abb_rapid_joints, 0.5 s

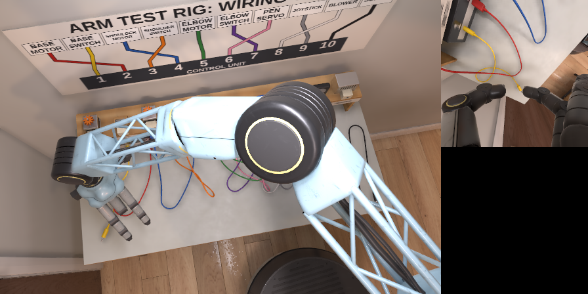R joints -21 71 43 75 -48 54 -131, 608 575 161, -7 2 -100, -91 -40 6, 30, tips 0 -28 158, 30 122 160, 0 25 160, -30 124 157. Torso joints 765. Base. Camera 362 338 1157, 28 -8 -96, -27 -96 0
MoveAbsJ [-21.2,71.0,42.9,75.5,-47.5,54.0,-131.1], vmax, fine, tool0;
g_MoveTo 30.4;
Set_thumb [0.0,-28.2,158.0];
Set_index [30.3,121.6,159.8];
Set_middle [0.0,25.4,160.0];
Set_ring [-30.3,124.5,156.8];
Set_torso [764.9];
Set_base [0.0,0.0,0.0];

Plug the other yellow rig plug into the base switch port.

MoveAbsJ [-29.8,77.3,44.5,68.8,-54.5,58.3,-154.2], vmax, fine, tool0;
g_MoveTo 30.3;
Set_thumb [0.0,-27.4,158.1];
Set_index [30.3,124.6,157.0];
Set_middle [0.0,26.0,159.9];
Set_ring [-30.3,124.1,157.2];
